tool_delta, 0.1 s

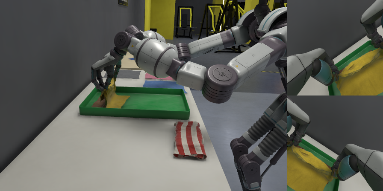R -167 334 1349, 0 100 0, -100 0 5, 0, tips 21 47 154, 29 61 154, 6 61 152. L -188 342 1149, 0 100 0, 99 0 -12, 0, tips 21 -47 153, 31 -64 155, 6 -61 154. Base. Camera 465, 1 32 95, 100 -2 0

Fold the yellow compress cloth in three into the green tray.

R501491507497500499500t502520493i500488495m500498499 L500507509503500500500t502482494i498515494m501504498 B500500500
